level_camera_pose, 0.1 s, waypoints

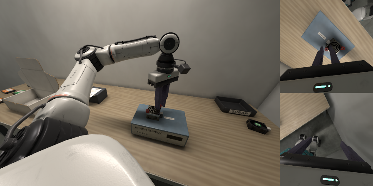R 449 95 -156, 0 100 0, 58 0 -81, 128. L 96 272 353, 0 100 0, -82 0 -57, 25. Base. Head 54 30. Camera 400, 0 50 86, 100 0 0
R612524211500600500558500419128 L524568338500600500418500443025 B500500500 E500500

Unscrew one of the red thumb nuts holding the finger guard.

L524568338500600500401500512025 E499500
